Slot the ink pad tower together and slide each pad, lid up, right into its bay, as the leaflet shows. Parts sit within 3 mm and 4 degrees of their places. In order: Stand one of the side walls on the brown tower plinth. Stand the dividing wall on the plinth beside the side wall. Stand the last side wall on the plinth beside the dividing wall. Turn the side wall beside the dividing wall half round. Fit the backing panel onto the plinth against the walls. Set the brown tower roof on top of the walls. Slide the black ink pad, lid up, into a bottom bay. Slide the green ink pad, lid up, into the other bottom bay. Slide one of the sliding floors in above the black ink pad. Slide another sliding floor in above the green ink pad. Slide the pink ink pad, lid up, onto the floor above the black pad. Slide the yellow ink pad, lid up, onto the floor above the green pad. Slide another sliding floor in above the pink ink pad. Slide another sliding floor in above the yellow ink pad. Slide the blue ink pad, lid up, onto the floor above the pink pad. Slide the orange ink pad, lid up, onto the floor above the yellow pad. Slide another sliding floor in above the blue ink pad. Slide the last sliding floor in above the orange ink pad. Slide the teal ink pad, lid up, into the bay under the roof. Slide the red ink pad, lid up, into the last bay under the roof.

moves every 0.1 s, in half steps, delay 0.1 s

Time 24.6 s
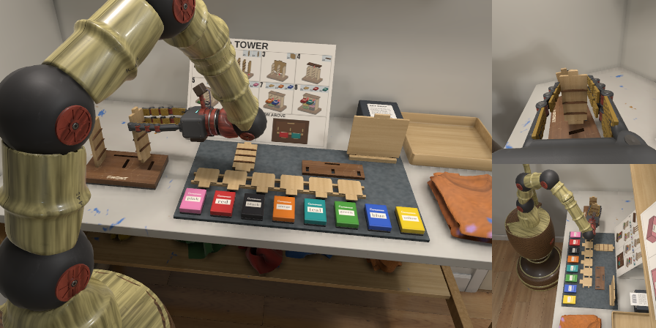C535 R433631475403511520521510597056e466539404

R455508484517484517500
R480510490509492511500
R492508493
hold
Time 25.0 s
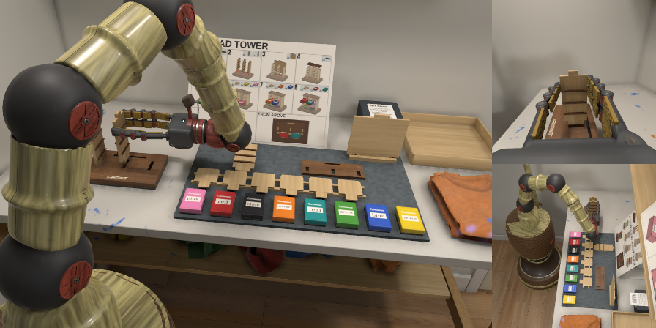C535 R425632473401499510510501599056e465546412

R500500497
hold
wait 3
R503496497
hold
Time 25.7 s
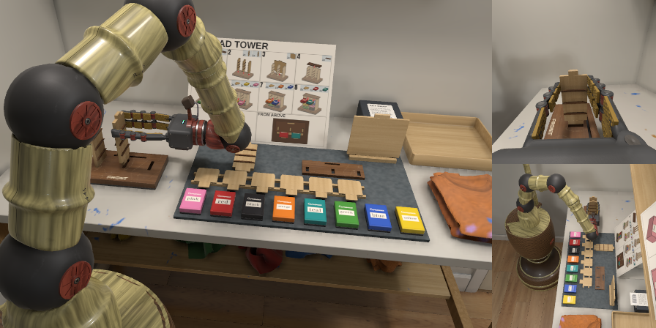C535 R424633473401499510510501599056e465547413

hold
R501498496
hold
hold
R500500497
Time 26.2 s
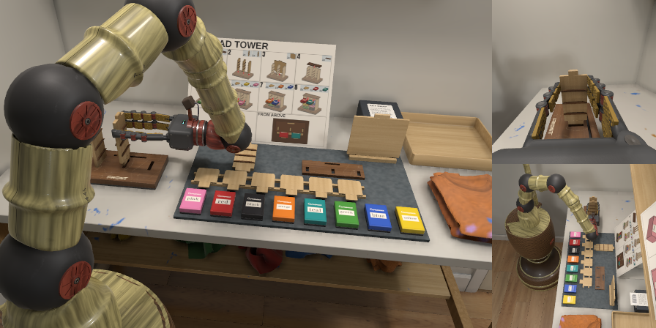C535 R425633473401499510510501599056e465547413

R500504497500498500500
R500506497
R500508497
R500508497
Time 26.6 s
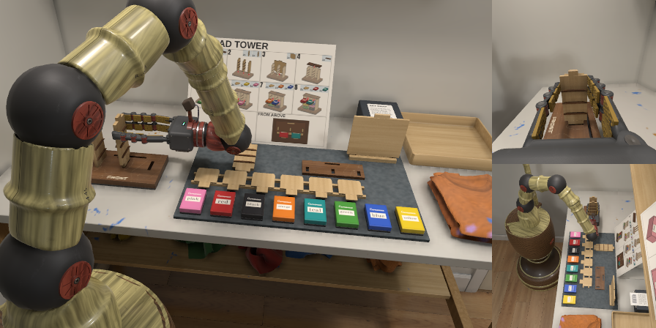C535 R425635473400499509509501600056e465548414

R500508497
R501508498
R501506498
R500506497
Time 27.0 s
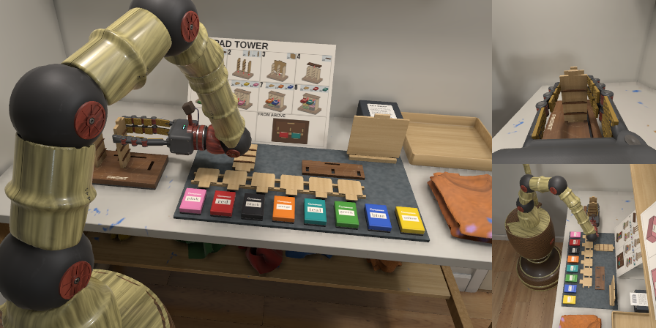C535 R424637473400499509509501600056e466549415

R500504497
R500502497
hold
hold
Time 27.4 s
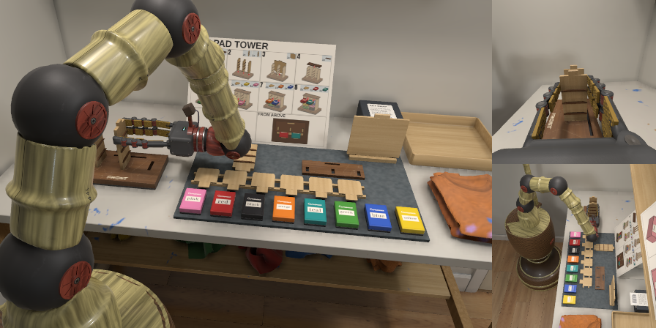C535 R424638473400499509509501600056e466550415

R501496498
hold
hold
hold
R500498497500500500511
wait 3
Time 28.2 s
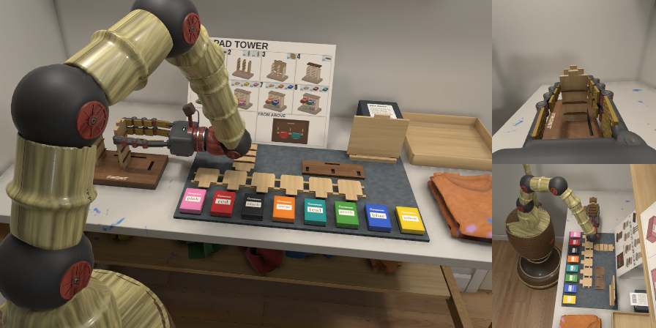C535 R424638473400499509509501600057e466550415

hold
hold
hold
R510496495
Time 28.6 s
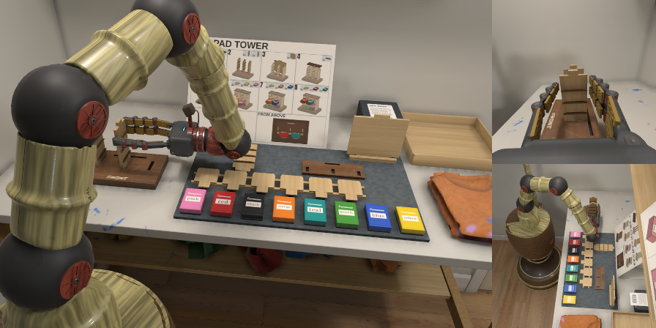C535 R424638473400499509509501600068e466550415

R521498494
R541500496498504496500
R555502501491510492503
R564502509482518484503
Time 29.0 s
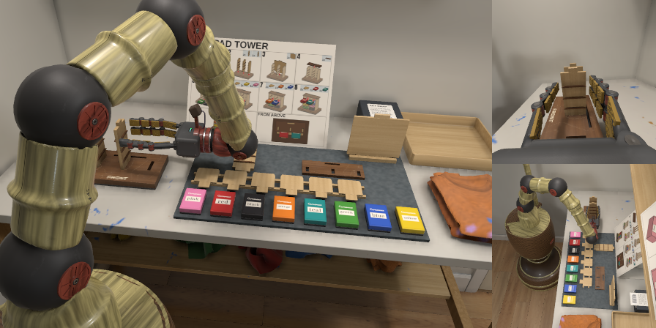C535 R430639473401501511511502599068e469551415

R563506516473526476503
R564506521465532470503
R567508524461534468500
R570510527461534468500
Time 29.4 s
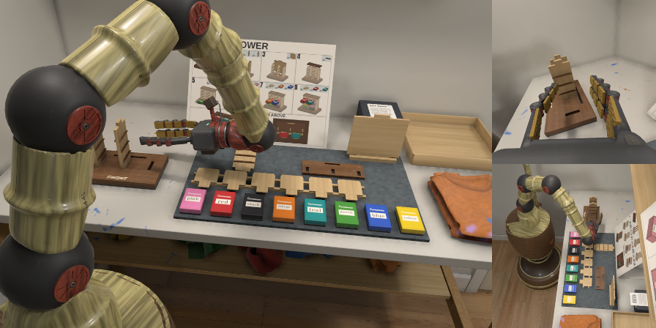C535 R444641477406522527532519593071e471543406

R570512527462536467500
R571512525461536466500
R570508524461536466500
R570510524461536466500
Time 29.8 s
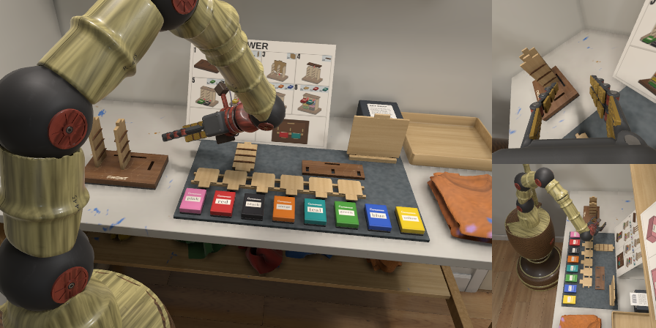C535 R458644482423551539559533574071e468534398

R570510524461536466500
R571508525461534466500
R570508524461534466500
R570510524461536466500
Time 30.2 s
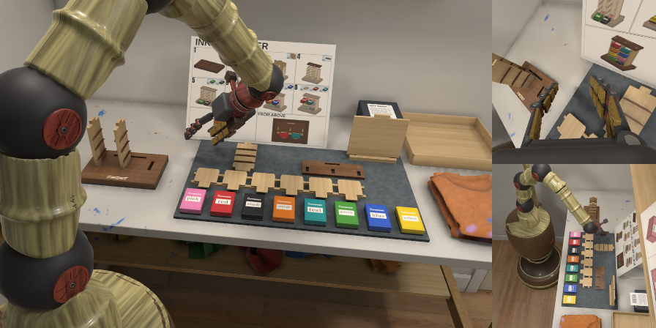C535 R475647488451580535584533543071e462527395

R571510522461536466500
R571508522461534466500
R571508522461534466500
R568508523462534467500
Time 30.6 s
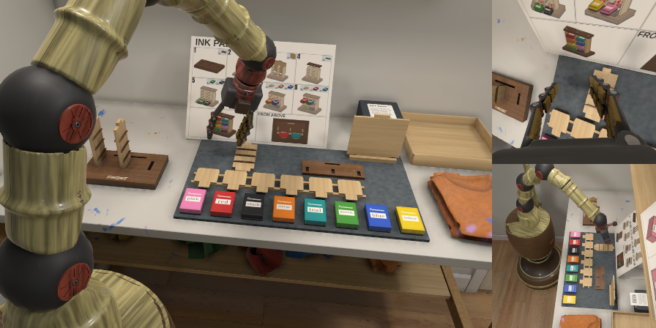C535 R488649493475594522596522516071e461526399

R561508519465530470500
R546510514473524473500
R530514508482516481500
R514514502489508491500
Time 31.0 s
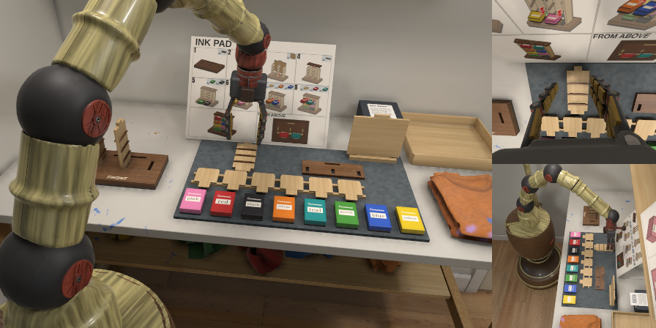C535 R500651497497600503600504493071e461532410

R505510497495502496500
R503504497
hold
hold
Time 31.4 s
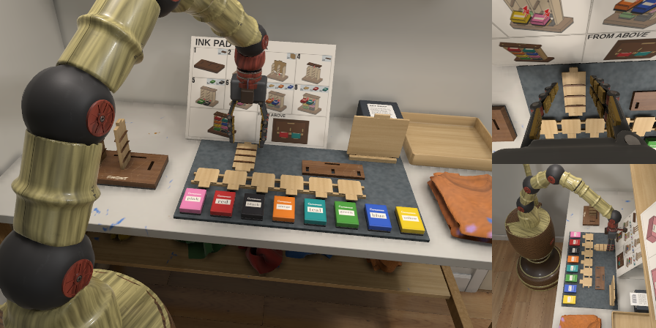C535 R501654497499600500600501491071e461534413

R500510497
R500520497
R500526497
R500522497500500500476
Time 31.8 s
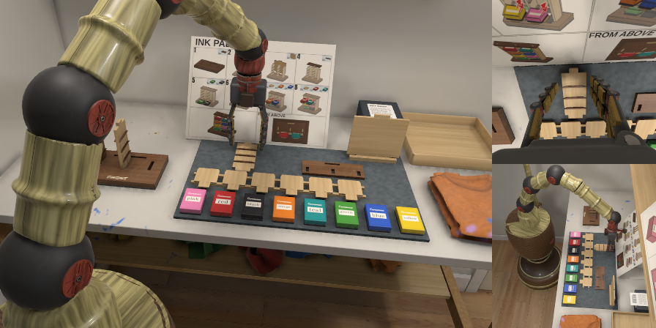C535 R501657497499600500600501491071e462535414

R500516497
R500508497
hold
hold
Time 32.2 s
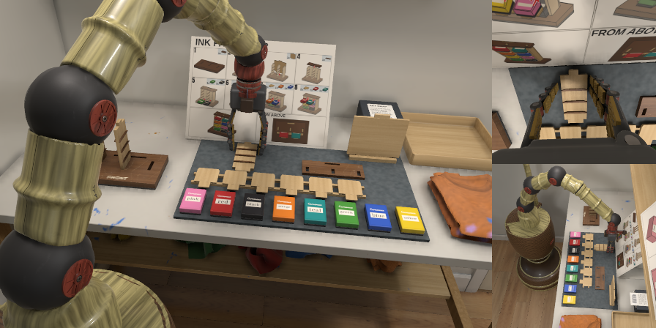C535 R501660497499600500600501491068e462536415

hold
hold
hold
hold
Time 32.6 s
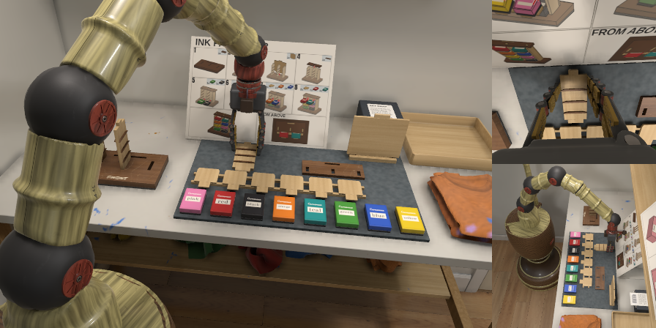C535 R501660497499600500600501491057e462536415

R501484498
R500468497
R495444496503498503500
R490430494506494505500
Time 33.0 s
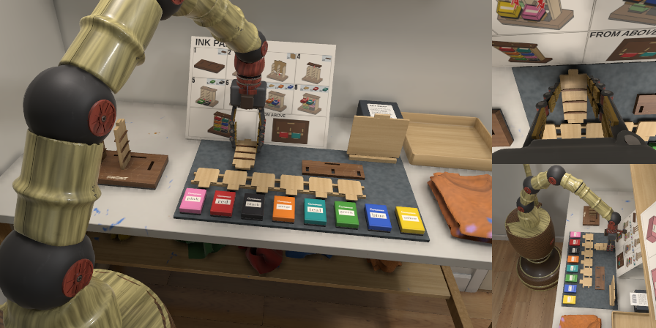C535 R501656497499600500600501491056e462535414

R480436490514488512500
R466456484521480519500
R453470477530472526500
R443472474536466532500
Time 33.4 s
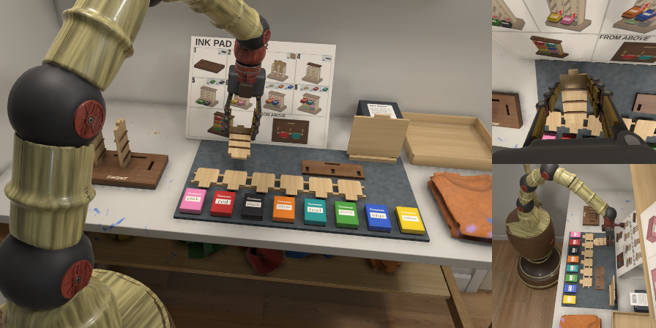C535 R494645494486598514599513506056e459527402

R439474470539464534500
R437474471541462536500
R436474473541462536500
R436474473541462536500
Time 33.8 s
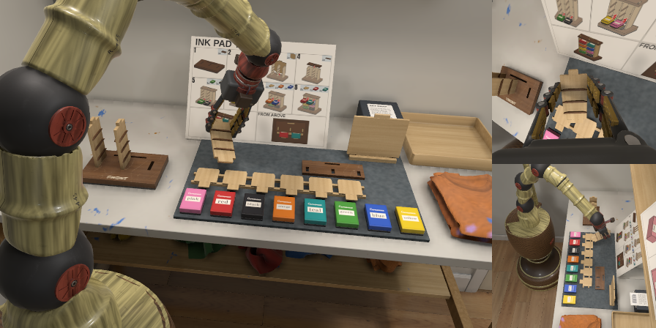C535 R482640489462587531590528533056e460523394

R436476473542462537500
R437478471543462536500
R436480470542462537500
R434482469541462536500
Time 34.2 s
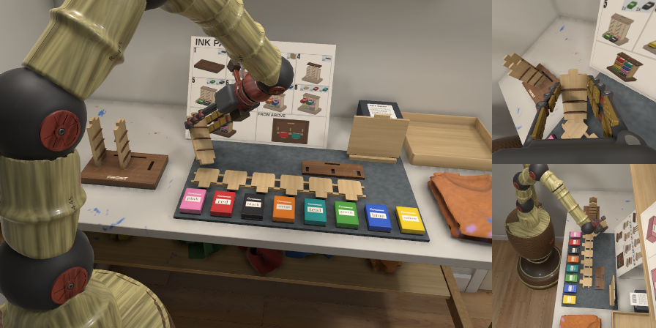C535 R469636484434564540570533564056e464525391

R434482469541462536500
R437484469542462537500
R437486469542460537500
R437488469541460536500
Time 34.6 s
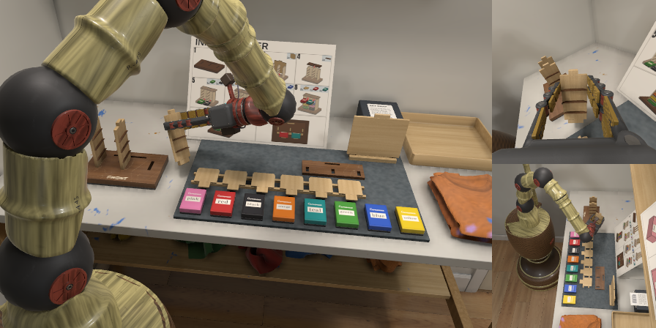C535 R455632477410530531538522590056e472535399

R439488470539464534500
R446492471536468532500
R457500476527474524500
R472510483518482516500
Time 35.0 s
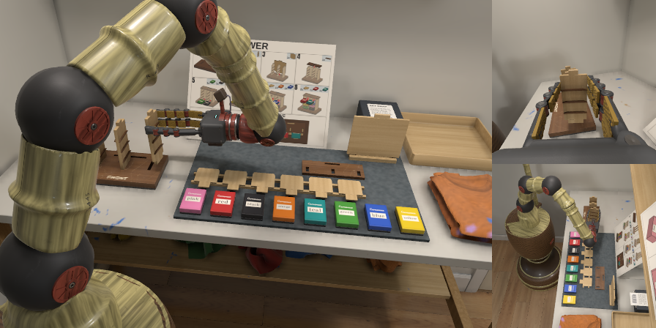C535 R444631472401504514514504599056e474545409

R487510491
R495508493502496504500
R498502496
R500500497500500500500
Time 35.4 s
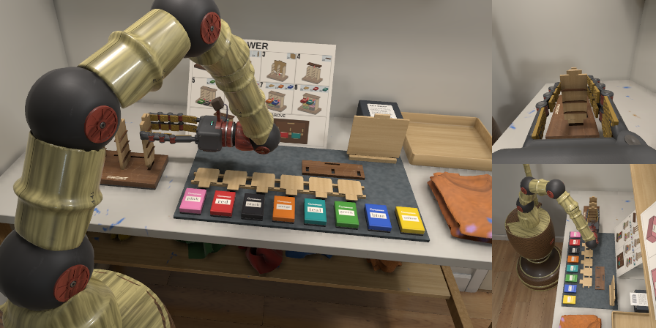C535 R442633471400500509509501600056e475548412

hold
hold
hold
R500500497502500501500
R500504497
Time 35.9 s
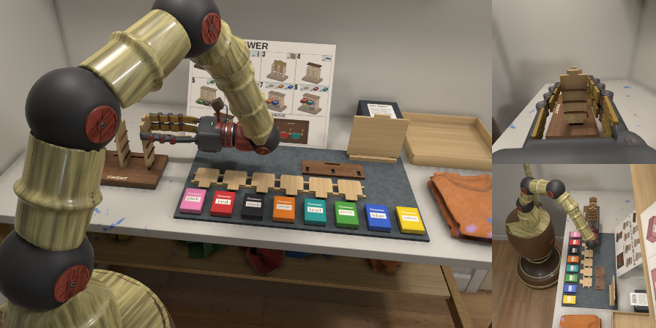C535 R442633471400500510510501600056e475549412

R501508498
R501508498
R500508497
R500508497
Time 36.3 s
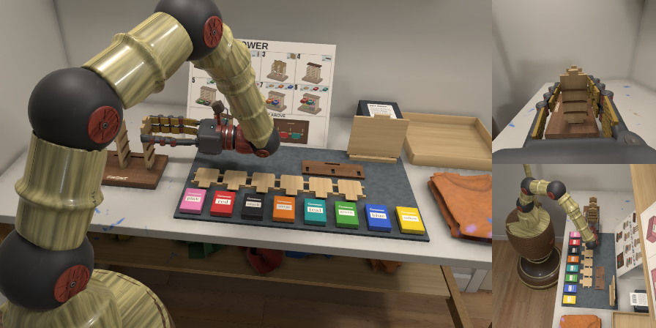C535 R442635471400499510510500600056e476550413

R500508497
R500506497
R498506499
R498504499
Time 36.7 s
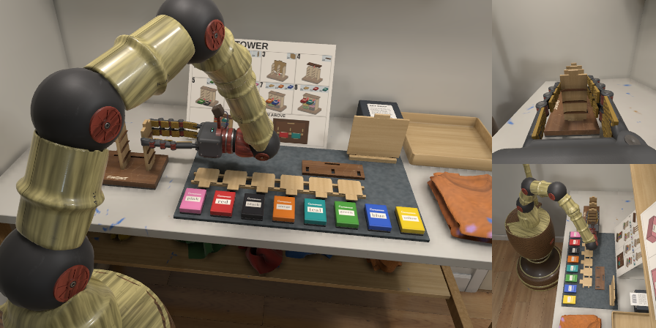C535 R442637471400499510510500600056e476552414

R500502497
R500500497
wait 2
R500496497
hold
